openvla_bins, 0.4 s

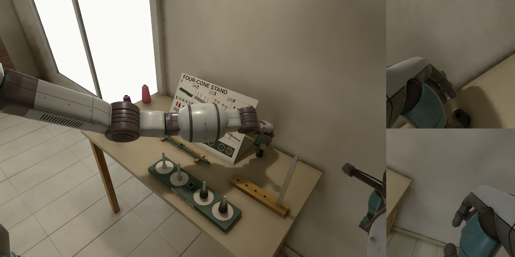R 451 226 611, -1 80 60, 79 -36 49, 20, tips 24 30 133, 25 87 135, 9 54 93. L 309 77 1096, 7 72 69, -68 54 -50, 46, tips 21 -25 153, 34 -91 155, 9 -91 154. Base. Camera 789, 1 -79 -61

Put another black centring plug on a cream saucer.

128 128 128 128 128 128 44 128 128 128 128 128 128 128 128 128 128 133 131 128 128 128 91 128 127 128 129 130 127 128 128 128 128 128 128
